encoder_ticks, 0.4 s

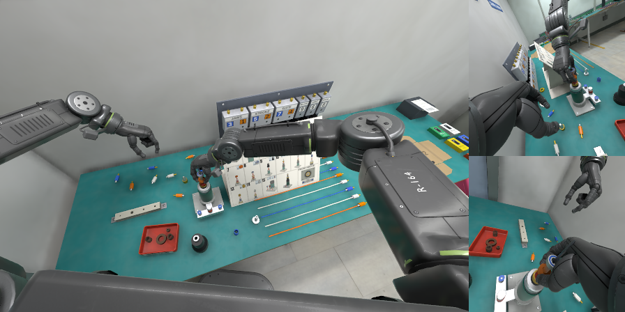R joints 83 10 -108 90 89 -33 13, 422 142 180, -23 6 -97, 34 94 -2, 15, tips 13 25 104, 20 52 105, 5 53 105, -9 36 47, -18 35 43. L joints 79 72 -89 91 126 -64 -47, 466 312 256, -25 -15 -96, -50 86 -1, 17, tips 13 -19 104, 13 -60 105, 6 -36 62, -9 -34 55, -18 -33 50. Torso joints 787. Base. Head 4 52. Camera 129 8 700, 61 5 -79, 8 -100 0
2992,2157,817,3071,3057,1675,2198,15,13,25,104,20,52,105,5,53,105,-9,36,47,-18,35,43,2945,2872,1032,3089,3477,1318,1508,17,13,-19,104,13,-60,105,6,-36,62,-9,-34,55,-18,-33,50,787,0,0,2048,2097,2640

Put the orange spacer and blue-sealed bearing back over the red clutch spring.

2994,2158,819,3071,3060,1673,2196,20,13,21,105,19,54,105,5,55,105,-9,36,47,-18,34,43,2945,2872,1032,3089,3477,1318,1508,17,12,-19,104,13,-60,105,6,-36,63,-9,-34,55,-18,-33,50,787,0,0,2048,2098,2640
